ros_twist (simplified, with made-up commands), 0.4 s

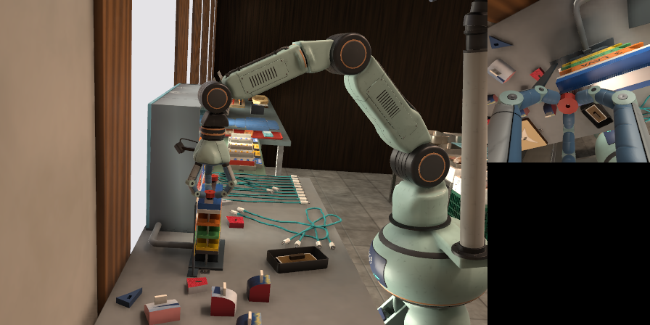R 533 130 196, 0 1 -100, -77 -64 0, 26, tips 0 -22 132, 18 9 133, -18 10 133. Base. Camera 468 1254 577, -1 -97 -25, -100 0 7

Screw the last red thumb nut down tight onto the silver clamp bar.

twist: {linear: {x: 0.000, y: 0.000, z: 0.000}, angular: {x: 0.00, y: 0.00, z: 0.00}}
gripper: {position: 0.046}
thumb: {thumb_x: 0.000, thumb_y: -0.017, thumb_z: 0.001}
index: {index_x: 0.023, index_y: 0.014, index_z: 0.000}
middle: {middle_x: -0.020, middle_y: 0.012, middle_z: 0.000}
cmd_vel: {linear: {x: 0.000, y: 0.000}, angular: {z: 0.000}}
